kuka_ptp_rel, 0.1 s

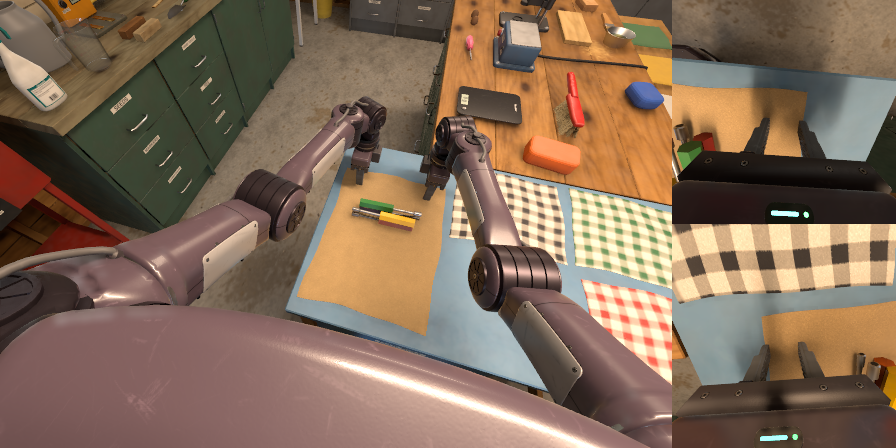R joints 50 -7 -7 36 -10 -85 -69, 666 -107 894, 1 0 -100, -100 2 -1, 40. L joints 55 -8 -9 27 -20 -82 -60, 669 92 894, 1 0 -100, 100 -1 1, 40. Torso joints 823. Base. Camera 121 19 1519, 50 14 -86, 27 -96 0

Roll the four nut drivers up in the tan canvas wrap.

R: PTP_REL {A1 0.30, A2 -0.04, A3 0.00, A4 -0.52, A5 0.06, A6 0.07, A7 -0.04}
L: PTP_REL {A1 -0.12, A2 0.03, A3 -0.04, A4 0.17, A5 -0.03, A6 0.04, A7 0.04}
